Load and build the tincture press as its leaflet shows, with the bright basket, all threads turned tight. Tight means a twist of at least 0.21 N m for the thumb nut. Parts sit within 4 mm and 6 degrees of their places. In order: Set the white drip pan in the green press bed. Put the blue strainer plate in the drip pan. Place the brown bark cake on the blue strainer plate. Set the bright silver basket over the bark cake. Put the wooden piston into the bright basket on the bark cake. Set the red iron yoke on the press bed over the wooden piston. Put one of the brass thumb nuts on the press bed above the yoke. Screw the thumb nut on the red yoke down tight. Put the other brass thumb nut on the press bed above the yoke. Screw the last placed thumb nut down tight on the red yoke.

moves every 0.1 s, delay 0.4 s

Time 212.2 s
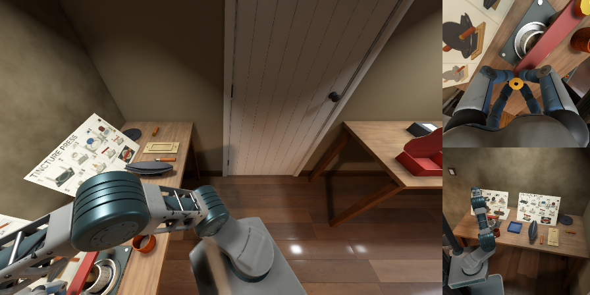C546 R393640237499600499599501488023t500481657i520500657m500523657r477500657e454560274

Rt501509496m503483492
R499500500500501500500t501510496i488500495m503481491r514500494
R499500500499517500500t501516492i480500490m504473485r523500488
R500500500499538500500t501519490i475500486m503468481r528500484
R499500500499550500500t501519489m504468480
R499500500500553500500t501519489m504468480
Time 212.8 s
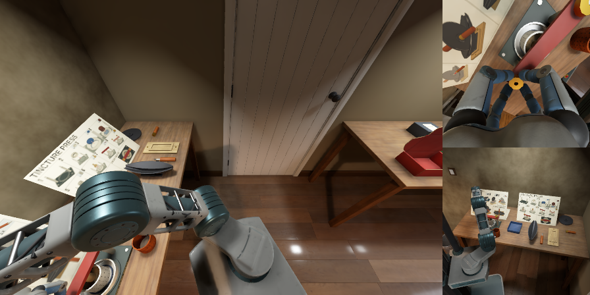C546 R393640237499600499599501488023t500480657i520500657m500523657r477500657e454560274

R499500500500554500500t501519489m504468480
R498500500499554500500t501519490i475500485m504468480
R498500500499554500500t501518490m504468480
R498500500499553500500t501518490m504468480
R497500500499553500500t501518490m504468480
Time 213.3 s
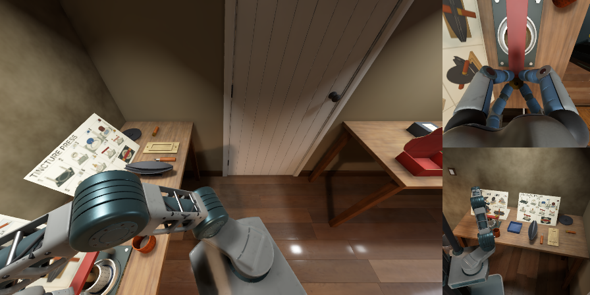C546 R393640237499600499565500424022t500481657i520500657m500522657r478500657e455560273

R497500500499554500500t501519490m504468480
R497500501499554500500t501519490m504469480
R497500501499554500500t501519490m504469480
R497500501499554500500t501519490m504469481
R497500501500554500500t501519490m504469481
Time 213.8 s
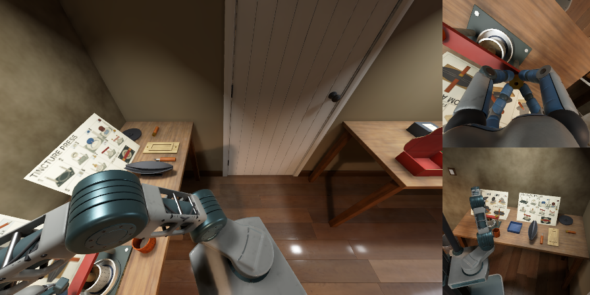C546 R394640237499600499473499404022t500481657i520500657m500522657r478500657e455558273

R497500502500553500500t501519490m504469481
R497500502499553500500t501519490m504469481
R497500503499554500500t501519490m504469481
R497500503499554500500t501519490m504469481
R497500503499554500500t501519490m504469481
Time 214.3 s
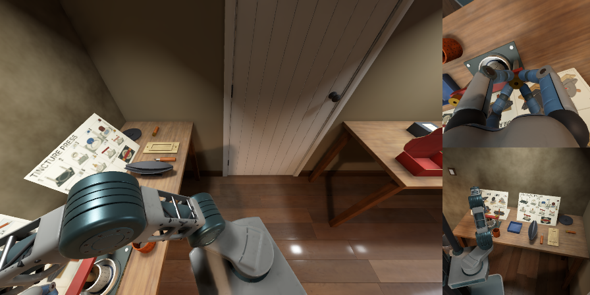C546 R394640237499600500405499469022t500481657i520500657m500522657r478500657e455557271

R498500503499554500500t501519490m504469481r526499485
R498500503499554500500t501519490i474499485m504469481r526499485
R498500503500554500500t501519490i474499485m504469481r526499485
R499500503500554500500t501519490i474499485m504469481r526499485
R499500503499554500500t501519490i474499485m504469481r526499485
